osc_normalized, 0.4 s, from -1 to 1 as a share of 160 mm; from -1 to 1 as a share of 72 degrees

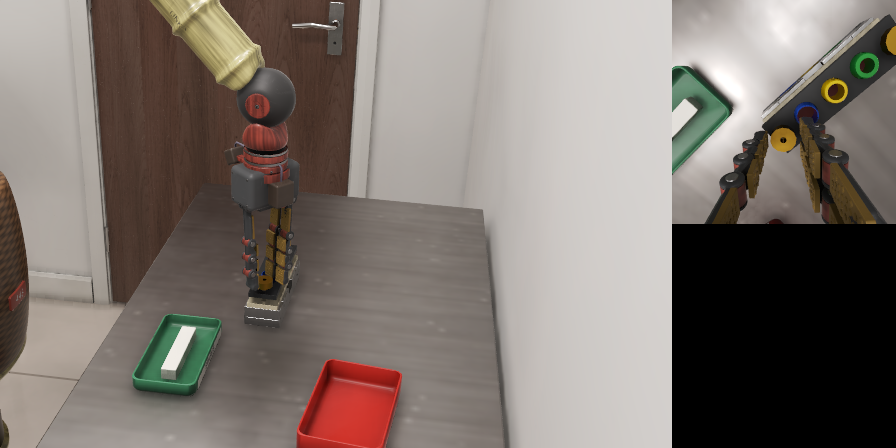R 645 -88 91, 1 0 -100, 68 73 0, 33. Camera 821 -1220 747, -6 89 -45, 99 9 5

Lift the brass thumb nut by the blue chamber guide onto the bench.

[-0.004, 0.003, 0.000, 0.006, -0.001, -0.637, 0.49]
